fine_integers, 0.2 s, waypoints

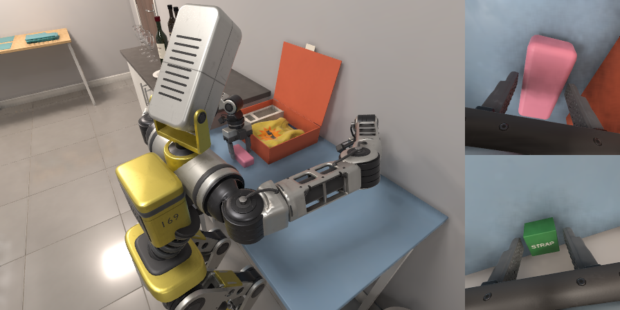R 651 -198 27, 27 -8 -96, 29 96 0, 57. L 348 163 30, -2 -21 -98, 99 -12 0, 67. Base. Camera -163 -480 687, 46 63 -63, 79 -62 -4
65137,-19788,2716,4270,28304,-572,5727,34846,16312,2998,22313,19851,-2364,6661,0,0,0

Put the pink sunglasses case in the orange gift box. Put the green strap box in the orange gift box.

65139,-19799,2728,4105,28293,-553,4413,34839,16313,3053,22280,19928,-2382,5347,0,-1,4
